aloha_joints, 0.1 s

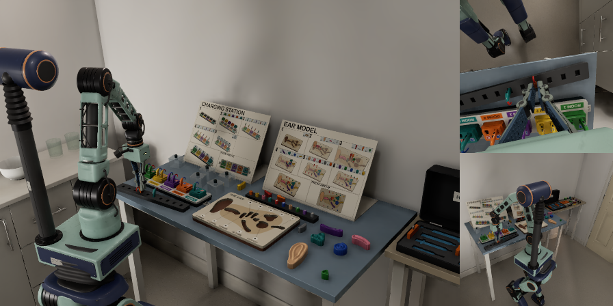R joints -5 12 11 125 -3 43 -153, 386 98 49, 0 1 -100, 16 99 1, 8. Torso joints 289. Base. Camera -1003 -1048 935, 81 42 -40, 44 -90 -5
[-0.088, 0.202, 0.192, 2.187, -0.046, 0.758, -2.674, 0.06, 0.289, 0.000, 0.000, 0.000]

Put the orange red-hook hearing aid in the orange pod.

[-0.087, 0.191, 0.194, 2.182, -0.043, 0.774, -2.677, 0.00, 0.289, 0.000, 0.000, 0.000]
